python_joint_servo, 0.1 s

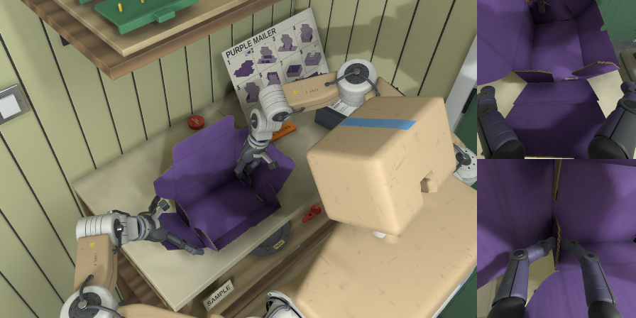R joints 103 13 -115 77 -58 10 69, 504 -132 50, 19 14 -97, 2 99 14, 0, tips 0 -7 144, 0 6 145. L joints 80 37 -86 76 -51 28 130, 476 125 69, 3 -75 -66, -100 4 -9, 126, tips 0 101 126, 0 -102 129. Torso joints 481. Base. Camera -123 451 1053, 50 -45 -74, -67 -75 0
right.servo_j([1.806, 0.220, -2.016, 1.344, -1.016, 0.170, 1.205])
right.gripper.move(0.000)
right.move_thumb(0.000, -0.007, 0.144)
right.move_index(0.000, 0.006, 0.145)
left.servo_j([1.390, 0.649, -1.498, 1.327, -0.894, 0.492, 2.262])
left.gripper.move(0.126)
left.move_thumb(0.000, 0.101, 0.126)
left.move_index(0.000, -0.102, 0.129)
torso.move(0.481)
base.move(0.000, 0.000, 0.000)

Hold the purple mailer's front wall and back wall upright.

right.servo_j([1.791, 0.215, -2.022, 1.336, -1.009, 0.168, 1.201])
right.move_thumb(0.000, 0.005, 0.139)
right.move_index(0.000, -0.016, 0.134)
left.servo_j([1.316, 0.616, -1.494, 1.292, -0.824, 0.472, 2.222])
left.move_thumb(0.000, 0.101, 0.127)
